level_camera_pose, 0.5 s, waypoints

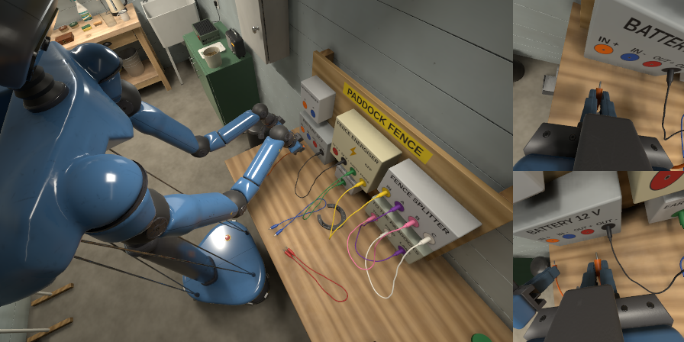R 75 866 686, 40 85 35, 43 16 -89, 11. L 17 929 831, 50 86 7, 42 -17 -89, 11. Base. Camera 1024, -13 83 55, 99 15 0
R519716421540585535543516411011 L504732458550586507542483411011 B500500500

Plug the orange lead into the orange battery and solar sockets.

R521718424540585535542517411000 L507734460551586507542483411000
